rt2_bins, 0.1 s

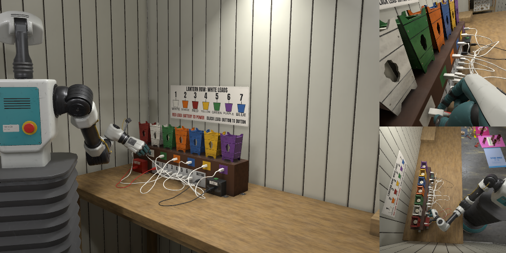R 526 -466 123, 43 -57 -70, -80 -60 1, 0, tips 15 38 124, 16 58 125, 7 45 63, -10 42 57, -22 42 51. Base. Camera -1293 -363 530, 97 -18 -14, -18 -98 0

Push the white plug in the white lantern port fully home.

0 128 128 128 128 128 128 253 128 128 128 128 128 128 128 128 128 128 128 128 128 128 128 128 128 128
